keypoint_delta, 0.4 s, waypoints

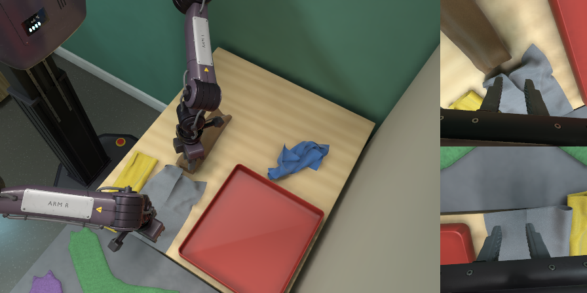R -183 1084 316, 0 100 0, -87 0 50, 35. L -71 1055 531, -6 99 -13, 38 -10 -92, 31. Base. Camera 1957, 2 88 48, 100 -2 0

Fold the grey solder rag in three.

R506501500522492487522503487 L499503480557499520512502498 B500500500
